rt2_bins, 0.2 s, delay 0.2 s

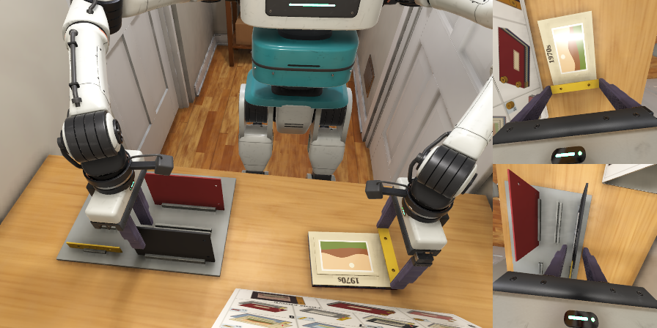R 596 -314 110, 0 0 -100, 100 -3 0, 40. L 571 180 46, 0 0 -100, -100 -4 0, 119. Base. Camera 902 -75 686, -65 -7 -76, -8 100 -2

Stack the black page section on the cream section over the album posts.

0 128 128 128 128 128 128 175 128 128 124 128 128 128 34 128 128 128
